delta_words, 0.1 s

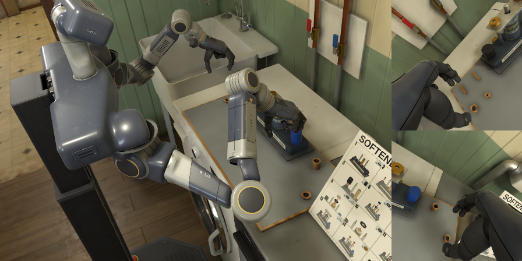R 147 760 862, 0 100 0, 98 0 19, 60, tips 15 9 124, 24 84 125, 7 85 125, -10 41 66, -21 39 59. L -22 774 1278, 0 100 0, -99 0 -12, 60, tips 15 -9 124, 24 -84 125, 7 -85 126, -10 -40 66, -21 -40 59. Base. Camera 1839, -9 64 76, 99 15 0

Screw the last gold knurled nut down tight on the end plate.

done
